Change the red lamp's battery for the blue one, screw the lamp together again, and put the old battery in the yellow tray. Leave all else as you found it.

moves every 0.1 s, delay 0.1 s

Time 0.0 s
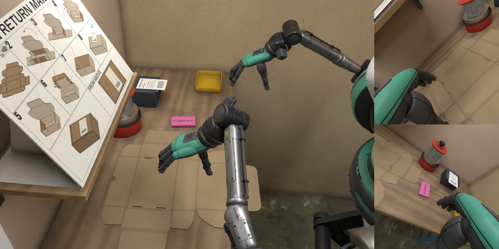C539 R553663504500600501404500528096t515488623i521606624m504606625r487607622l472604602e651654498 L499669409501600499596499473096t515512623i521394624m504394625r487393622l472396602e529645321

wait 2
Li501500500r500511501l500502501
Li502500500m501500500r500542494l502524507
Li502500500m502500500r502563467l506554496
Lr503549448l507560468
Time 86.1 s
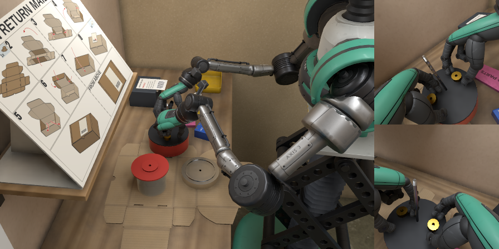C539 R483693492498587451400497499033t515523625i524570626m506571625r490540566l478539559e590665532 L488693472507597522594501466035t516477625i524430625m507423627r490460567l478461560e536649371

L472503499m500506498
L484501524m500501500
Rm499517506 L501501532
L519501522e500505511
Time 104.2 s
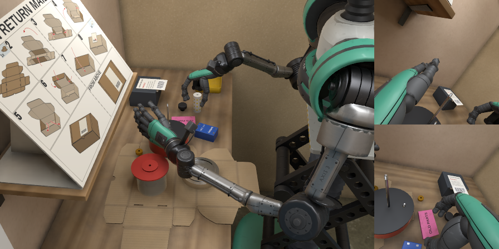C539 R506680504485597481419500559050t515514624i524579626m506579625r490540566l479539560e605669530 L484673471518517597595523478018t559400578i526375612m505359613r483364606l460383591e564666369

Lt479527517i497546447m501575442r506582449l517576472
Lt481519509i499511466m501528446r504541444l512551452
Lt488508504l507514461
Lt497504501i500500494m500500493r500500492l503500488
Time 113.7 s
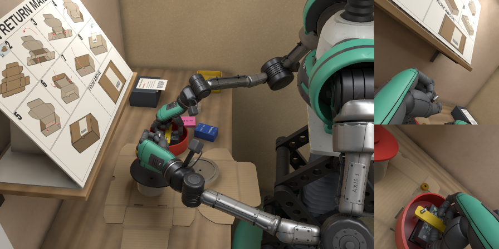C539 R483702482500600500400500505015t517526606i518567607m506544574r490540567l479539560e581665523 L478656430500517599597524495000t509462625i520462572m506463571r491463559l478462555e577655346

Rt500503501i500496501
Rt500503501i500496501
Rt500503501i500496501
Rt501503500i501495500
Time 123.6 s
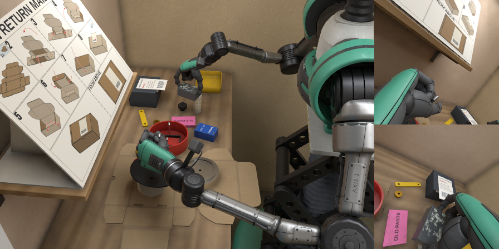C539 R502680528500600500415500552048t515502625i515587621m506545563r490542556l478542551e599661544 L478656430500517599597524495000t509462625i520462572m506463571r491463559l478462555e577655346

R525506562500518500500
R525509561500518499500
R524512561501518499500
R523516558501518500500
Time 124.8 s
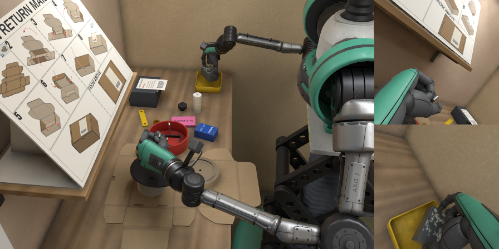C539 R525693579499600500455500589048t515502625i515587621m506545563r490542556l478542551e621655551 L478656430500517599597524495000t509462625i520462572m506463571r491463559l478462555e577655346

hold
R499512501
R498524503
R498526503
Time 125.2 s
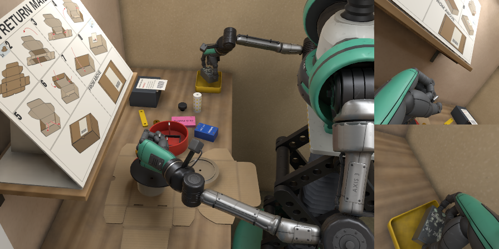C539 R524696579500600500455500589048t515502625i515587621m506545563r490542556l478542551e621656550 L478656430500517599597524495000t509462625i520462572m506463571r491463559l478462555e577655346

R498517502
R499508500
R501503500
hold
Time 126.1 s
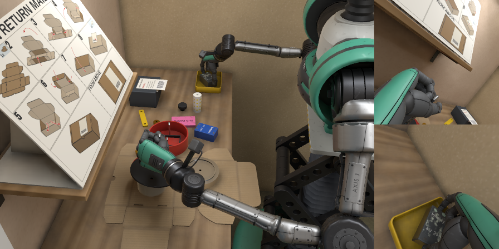C539 R524702580499600500455500589049t515502624i515587621m506545563r490542556l478542551e621657548 L478656430500517599597524495000t509462625i520462572m506463571r491463559l478462555e577655346

Rt500498500i500501504
R500497500t500498500i500501504
R500488500t500495500i500506502m500500502r500499501l500499501
R500478499t500496500i500507501m500499506r500497503
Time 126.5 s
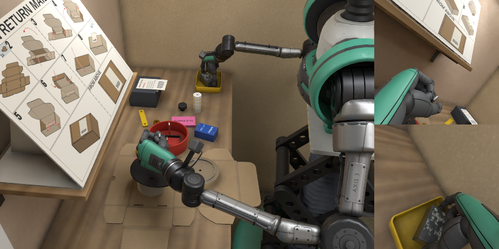C539 R524703580500600500455500589053t515499625i515590625m506545563r490542556l478542551e621657548 L478656430500517599597524495000t509462625i520462572m506463571r491463559l478462555e577655346

R500475495500498500500i500505500r500499506l501498505
R500477488500495500500m500500506r500499505l501499504
R499482473500491499500m500500506l501498504e504496505
R498485457500489500500t500501500r500500502l500500504e503498502
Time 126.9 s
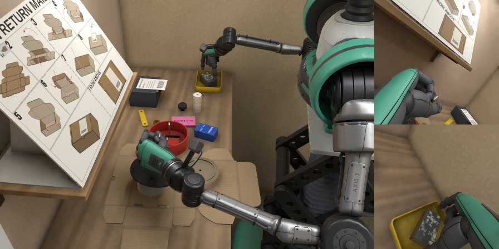C539 R524694578499600500452500588060t515496625i515597626m506544569r490540561l479539555e621656550 L478656430500517599597524495000t509462625i520462572m506463571r491463559l478462555e577655346

R498488444500488500500m500500503r500500502
R498489438500487500500r500500502l500500502
R498491436499487500500r500500502
R497493436499488500500r500500502
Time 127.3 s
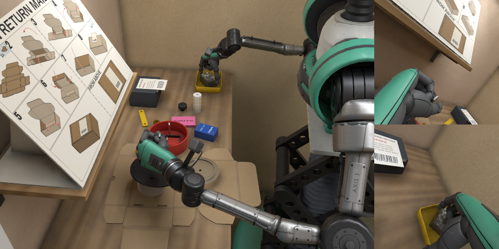C539 R522688557500600501438499578059t515497625i515597626m506544574r490540564l478539559e621657549 L478656430500517599597524495000t509462625i520462572m506463571r491463559l478462555e577655346

R497495436500488500500
R497497435500488500500e483511488
R497498435499488500500
R497500436499488500500
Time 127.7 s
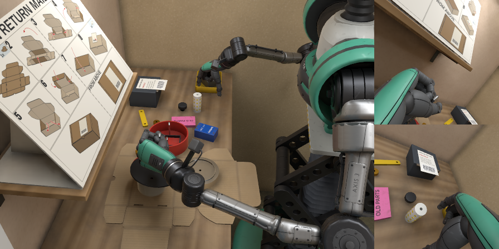C539 R520686531499600501425499567059t515497625i515597626m506544574r490540566l478539559e616661544 L478656430500517599597524495000t509462625i520462572m506463571r491463559l478462555e577655346

R497503436499487500500
R498507438500487500500
R498513445500487500500
R499517456499488500500e492505488
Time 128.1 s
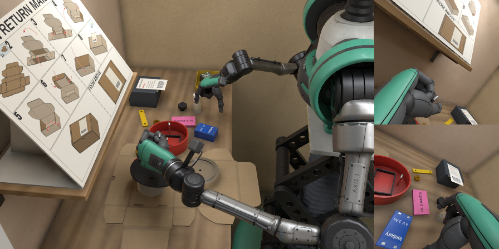C539 R519688504499600501415499552059t515497625i515597626m506544574r490540566l478539559e608666536 L478656430500517599597524495000t509462625i520462572m506463571r491463559l478462555e577655346

R499521474499491500500
R500521489499494500500
R501514498
hold
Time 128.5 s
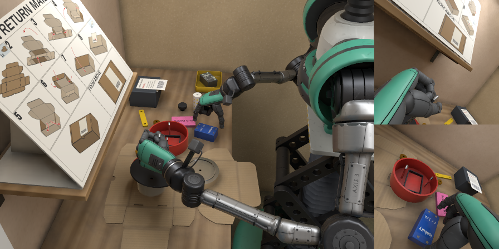C539 R518695492500600500409499540059t515497625i515597626m506544574r490540566l478539559e607668533 L478656430500517599597524495000t509462625i520462572m506463571r491463559l478462555e577655346

R500500500
hold
R499501500t500501500i500499500
R498508501500501500500t500504500i500496500
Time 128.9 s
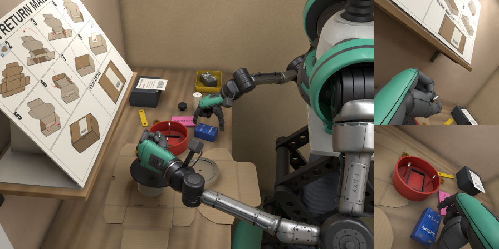C539 R518697491500600500408500540059t515497625i515597626m506544574r490540566l478539559e607668533 L478656430500517599597524495000t509462625i520462572m506463571r491463559l478462555e577655346

R496515502500502500500
R496516501500502500500t500503500i500497500
R497512501500502500500t500503500i500497500
Rt500503499i500497499
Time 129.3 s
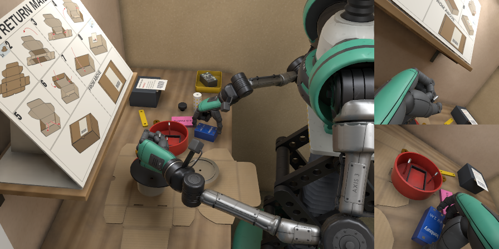C539 R517702492500600500409500542053t515501625i515593626m506544574r490540566l478539559e608668532 L478656430500517599597524495000t509462625i520462572m506463571r491463559l478462555e577655346

Rt500503498i500497498
R500500500t500498500i500496494
Rt500504501i500496501
Rt500511501i500492502m500500498r500501498l501501499
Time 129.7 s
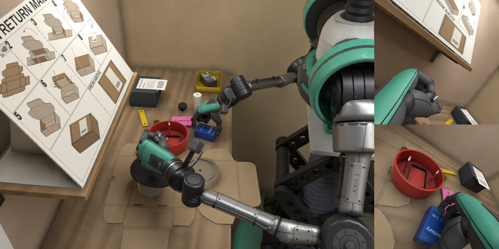C539 R516703492500600500409500543050t515501623i515589623m506544574r490540566l478539559e608668531 L478656430500517599597524495000t509462625i520462572m506463571r491463559l478462555e577655346

Rt501518500i501488503m500500497r500500497l501500497
Rt501517500i501486501m500500497r500500497l501500497
Ri501485499m500500497r500500497l501500497
R500496501m500500497r500500497
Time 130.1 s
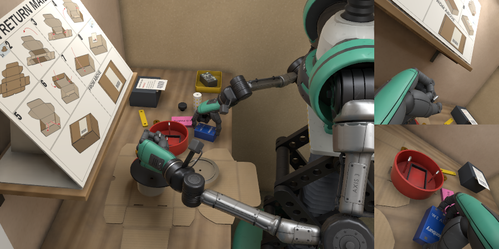C539 R516703492500600500409500542047t515504624i515589625m506544571r490540563l479539557e608669531 L478656430500517599597524495000t509462625i520462572m506463571r491463559l478462555e577655346

R500490501m500500497r500500497l500500498
R500482500m500500497r500500497l500500498
R500478499
R500483500m500500497r500501497l500501498
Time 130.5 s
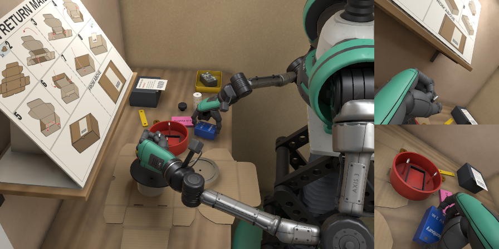C539 R516700492500600500409500542048t515504624i515588625m506544567r490540560l479539554e607668531 L478656430500517599597524495000t509462625i520462572m506463571r491463559l478462555e577655346

R500492500
Rm500500497
Rt500516500m500501498r499501499l500501499
R499497499
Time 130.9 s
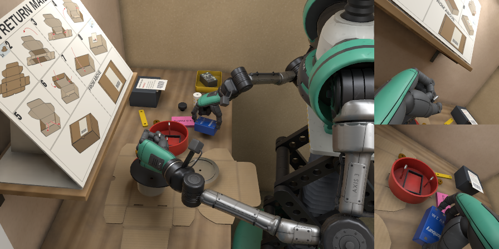C539 R516696492500600500409500543048t515504624i515588625m506544564r491541557l479540552e606668531 L478656430500517599597524495000t509462625i520462572m506463571r491463559l478462555e577655346

R493488497500497500500
R485478495500494500500r500502499l500501499
R472471491501490500500
R462470487501488500500e458493493
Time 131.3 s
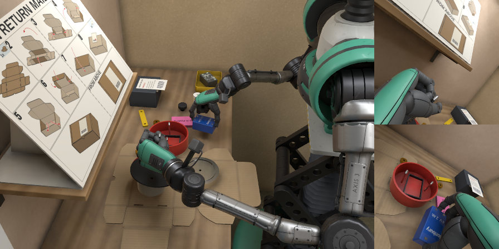C539 R513692491500600500408500539048t515504624i515588625m506545563r490542556l478541551e602668530 L478656430500517599597524495000t509462625i520462572m506463571r491463559l478462555e577655346

R454475484500487501500e454490491
R451484483500486501500
R453496483500486501500
R458505485500487501500
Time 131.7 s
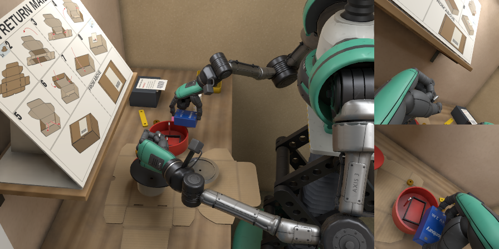C539 R495682485500600501402500521048t515504624i515588625m506545563r490543556l478542550e584665527 L478656430500517599597524495000t509462625i520462572m506463571r491463559l478462555e577655346

R472514490500489501500
R486517495500493501500
R496513498500496501500
hold
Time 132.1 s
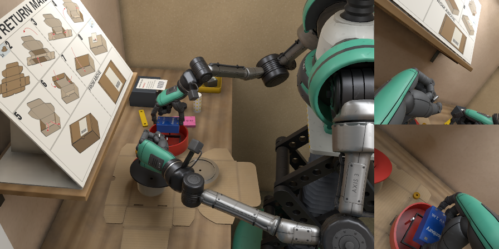C539 R483687481500600501400500506048t515504624i515588624m506545563r490543556l478542550e576662524 L478656430500517599597524495000t509462625i520462572m506463571r491463559l478462555e577655346

hold
hold
R500509500
R500520500
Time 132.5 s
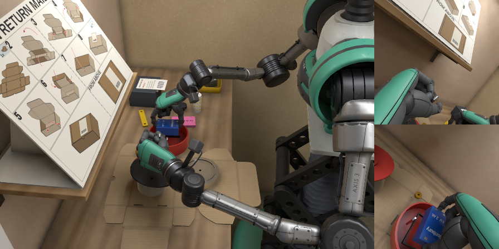C539 R482688481499600501400499505048t515504624i515588624m506545563r490543556l478542550e577662524 L478656430500517599597524495000t509462625i520462572m506463571r491463559l478462555e577655346

R501525500
R501521500499501500500
R501514500
R500508500
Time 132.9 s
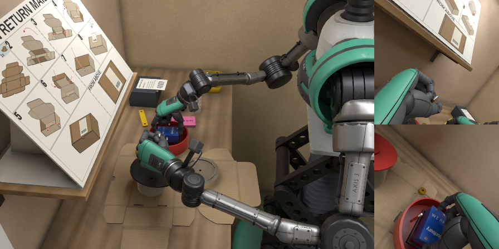C539 R482697481499600501400499505048t515504624i515588624m506545563r490543556l478542550e579664523 L478656430500517599597524495000t509462625i520462572m506463571r491463559l478462555e577655346

R500505500
R500504500
R500503500
R500503500
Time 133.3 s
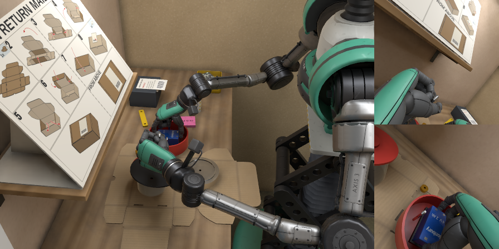C539 R482700481499600500400499506048t515504624i515588624m506545563r490543556l478542550e580664523 L478656430500517599597524495000t509462625i520462572m506463571r491463559l478462555e577655346

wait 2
Rt501512500i501489500
Rt500504500i500496500
Rt500499500i500500501
R501499500t500499500i500501501
Rt500498500i500502501
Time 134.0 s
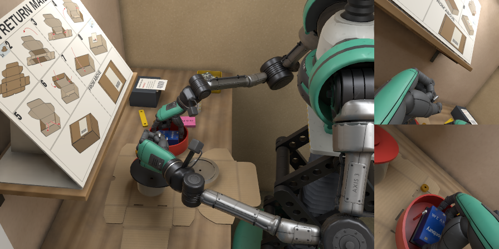C539 R482701481499600500400499506050t515502624i515589625m506545563r490543556l478542550e580664523 L478656430500517599597524495000t509462625i520462572m506463571r491463559l478462555e577655346

R500498500t500498500
R500493500t500495500i500505500m500500502r500499501l500499501
R500486500i500505500m500499505r500499502l501497503
R500480500i500504500m500500506r500498506l500499504
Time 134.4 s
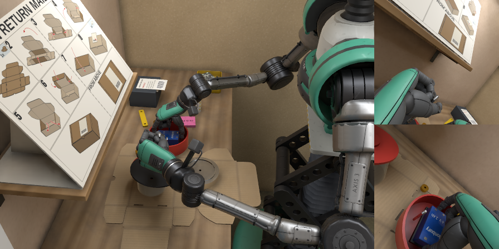C539 R482700481499600500400499506055t515499624i515593626m506545563r490543556l478542551e580664523 L478656430500517599597524495000t509462625i520462572m506463571r491463559l478462555e577655346

R500479501i500502500m500500506r500499504l500499503
R500485500m500500505r500499506l501499505
Rm500499504r500499505l501499504
Rm500499503r500499503l501500504
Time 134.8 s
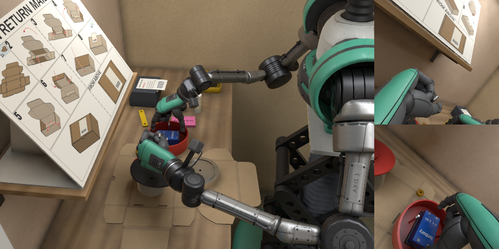C539 R482693481499600500400499506059t515496624i515597625m506544571r490541562l478539556e579663524 L478656430500517599597524495000t509462625i520462572m506463571r491463559l478462555e577655346

R500499500r500500502
R499498502501499500500t500504500i500498500m500500501
R495492509501497500500t500508500i500492499
R488488518500495500500t501511494i501489492
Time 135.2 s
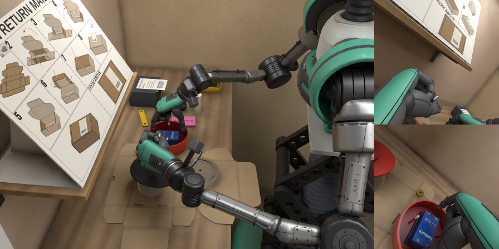C539 R482692481499600501400499505057t515497624i515597625m506543574r490540566l479539559e578663524 L478656430500517599597524495000t509462625i520462572m506463571r491463559l478462555e577655346

R480488529499493500500t500512487i500488487
R474492537500492500500t501511484i501489484
R471500542500491500500t501509488i501490490
R470507543500491500500t500502496i500501500
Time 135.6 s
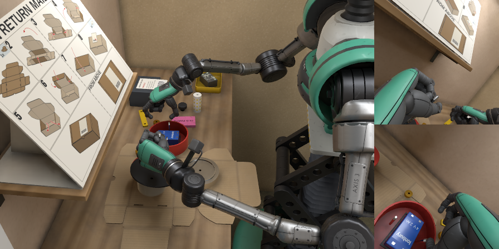C539 R475688492499600501400499496033t516513612i515580612m506543574r490540566l479539559e575659529 L478656430500517599597524495000t509462625i520462572m506463571r491463559l478462555e577655346

R471514542500491500500t500505497i500499500m500500499r500500499l500500499
R473519540500491500500t500502499i500497498m500501500r500499500l500499500
R476523536500491500500t500505498i501493496m500500499r500500499l500500499
R479526530500492500500t500506499i501492497m500500497r500500497l500500498
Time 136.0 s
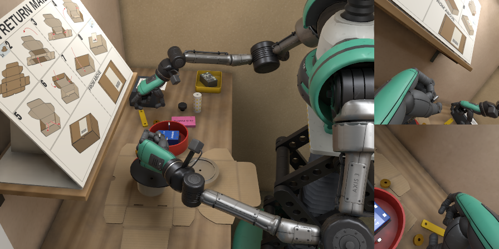C539 R464693509500600500401500483025t516519606i516576609m506544574r490540565l479539559e569653533 L478656430500517599597524496000t509462625i520462572m506463571r491463559l478462555e577655346

R486526518500493501500t501500500i500499500m500500501r500500501l500500501
R494524508500495501500t500499500i500500501m500500501r500500501l500500501
R499515502t500498501i499503501m500500502r500500502
hold
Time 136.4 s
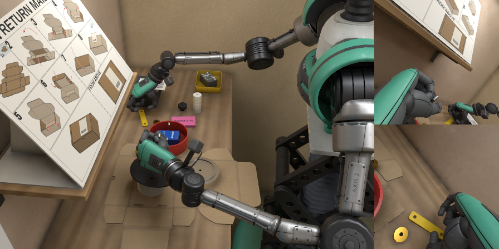C539 R458703518500600500404500473021t516521606i517571607m506544574r490540565l478539559e564650532 L478656430500517599597524495000t509462625i520462572m506463571r491463559l478462555e577655346

hold
hold
R500510500500501500500t501503500i501497500
R499519500500502500500t501505499i501495500
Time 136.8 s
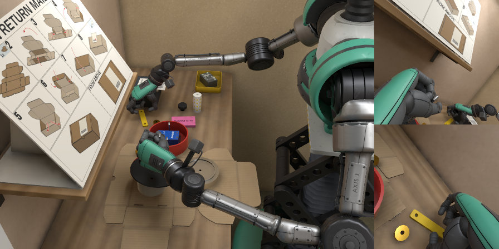C539 R458705518499600500404499472022t516521607i517573607m506544574r490540566l478539559e564650532 L478656430500517599597524495000t509462625i520462572m506463571r491463559l478462555e577655346

R499521500500502500500
R499515499t500503500i500495500
R500508500500501500500i500495500
Rt500501500i500495500
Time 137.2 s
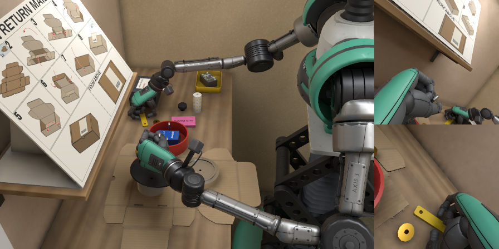C539 R457712518500600500403500475015t517526606i517567607m506544574r490540566l478539559e563650529 L478656430500517599597524495000t509462625i520462572m506463571r491463559l478462555e577655346

Rt501502500i501496500
R500501500t500503500i500496500
Rt500504500i500496500
Ri500496500
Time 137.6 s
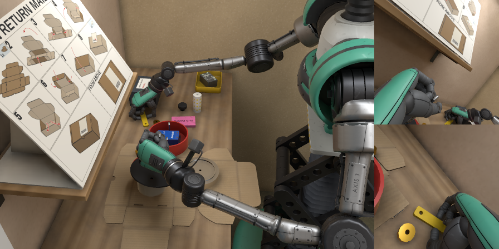C539 R457712518500600500403499475010t517528606i518562607m506544574r490540566l478539559e563650529 L478656430500517599597524495000t509462625i520462572m506463571r491463559l478462555e577655346

Rt500501499i500499499
Rt501503498i501497498m500500497r500500497l501501498
hold
Rt501504499i501495499m500500497r500500497l501500497
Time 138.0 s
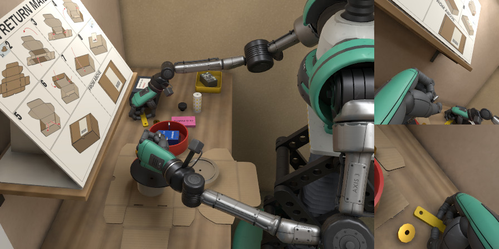C539 R457712518499600500403499475008t517530606i518561607m506544573r490540565l479539559e563650529 L478656430500517599597524495000t509462625i520462572m506463571r491463559l478462555e577655346

R501497500t500503499m500500497r500500497l500500498
R501492500m500500497r500500497l500500498
R500486500m500500497r500500497l500500498
R499482500
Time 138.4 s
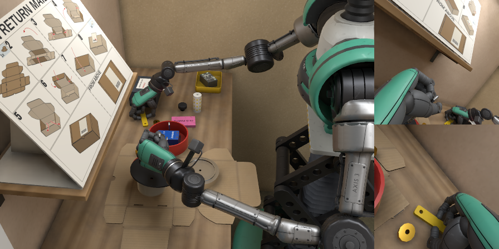C539 R458711518500600500403500475007t518531607i518561608m506544569r490540561l479540556e564651529 L478656430500517599597524495000t509462625i520462572m506463571r491463559l478462555e577655346

R500487500m500500497r500501497l500501498
hold
Rt499503498m500500497l500501498
Rm500501497r499501498l500501498
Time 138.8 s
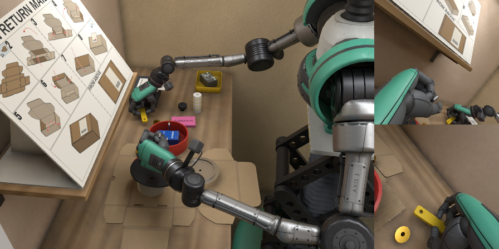C539 R457707518500600500403500475007t518531607i518562608m506544566r490541558l479541553e564650531 L478656430500517599597524495000t509462625i520462572m506463571r491463559l478462555e577655346

R501498498
R507493490500502500500
R515488480500505500500i501495497r500502499
R522481471500507500500
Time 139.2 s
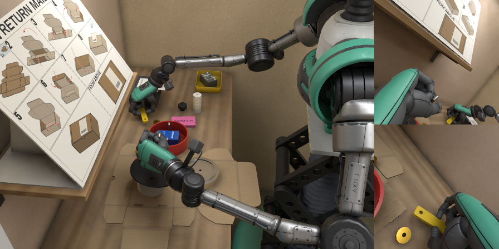C539 R458706517500600500403500476007t518531607i518562608m506545563r490541556l478542551e565651531 L478656430500517599597524495000t509462625i520462572m506463571r491463559l478462555e577655346

R526475465500507501500e519513505
R528471461500507501500
R529472461500508500500
R529473460500508500500
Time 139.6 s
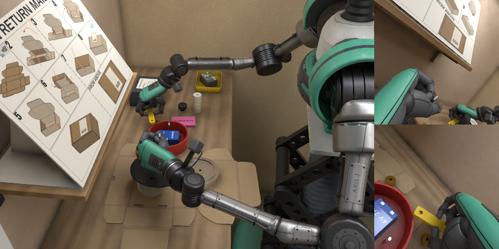C539 R468696503498600500401498486007t518531606i518562608m506545563r490543556l478542551e573656532 L478656430500517599597524495000t509462625i520462572m506463571r491463559l478462555e577655346

R529477460500508500500
R526487465500508500500
R521498471500507499500
R513511482500505499500
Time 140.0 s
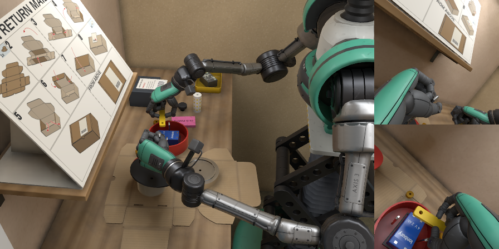C539 R479687487497600501400497498007t518531606i518562608m506545563r490543556l478542551e577661528 L478656430500517599597524495000t509462625i520462572m506463571r491463559l478462555e577655346

R507519491500504500500
R502515497500502500500
hold
R500500500
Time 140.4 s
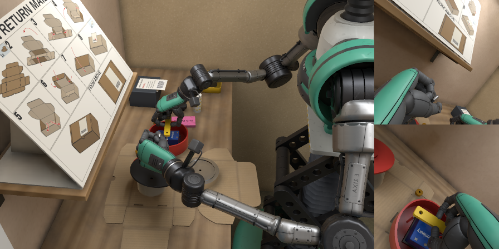C539 R482693482498600501400498504007t518531606i518562608m506545563r490543556l478542551e579664524 L478656430500517599597524495000t509462625i520462572m506463571r491463559l478462555e577655346

hold
hold
R500503500499501500500
R499506500499503500500
R500507500
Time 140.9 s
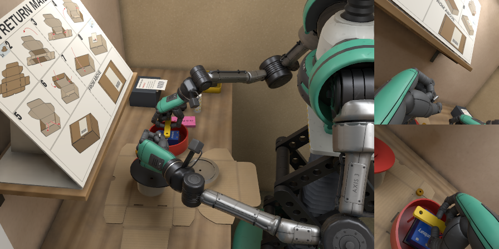C539 R482694482498600500400498505007t518531606i518562608m506545563r490543556l478542551e579664524 L478656430500517599597524495000t509462625i520462572m506463571r491463559l478462555e577655346

R500505500
R500504500
R500504500
R501504500
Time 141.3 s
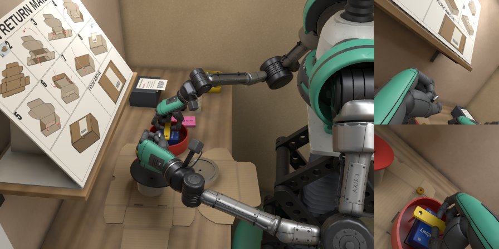C539 R482696482498600500400498506007t517531606i518562608m506545563r490543556l478542551e580664524 L478656430500517599597524495000t509462625i520462572m506463571r491463559l478462555e577655346

hold
R500501500
hold
hold
R500496500
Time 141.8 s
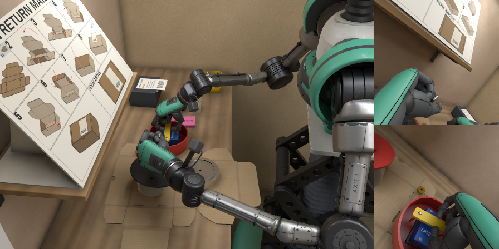C539 R482697482498600500400498506007t517531606i519562608m506545563r490543556l478542551e580664523 L478656430500517599597524495000t509462625i520462572m506463571r491463559l478462555e577655346

R500491500t500502499
R500489500
R500491500
hold
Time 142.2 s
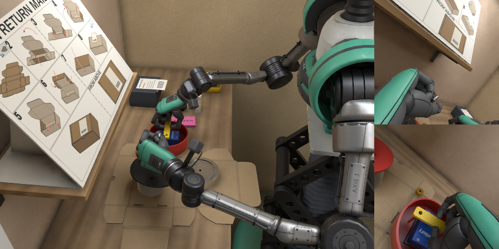C539 R482694482498600500400498506007t518531606i519562608m506545563r490543556l478542551e580664524 L478656430500517599597524495000t509462625i520462572m506463571r491463559l478462555e577655346

R500497500
hold
hold
R500503500495499500500
